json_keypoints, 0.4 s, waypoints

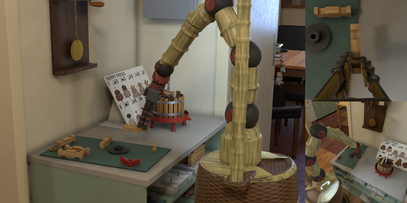R 537 -104 105, 32 10 -94, 30 -95 0, 19. Base. Camera -570 1663 715, 50 -83 -24, -86 -52 0
{"arm": {"points": [498.6, -116.5, 217.6, 531.1, -85.6, 104.5, 543.0, -122.9, 104.5]}, "base": [0.0, 0.0, 0.000]}

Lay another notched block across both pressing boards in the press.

{"arm": {"points": [454.3, -226.3, 299.9, 490.4, -207.5, 186.6, 495.0, -227.3, 186.6]}, "base": [0.1, 0.1, 0.000]}
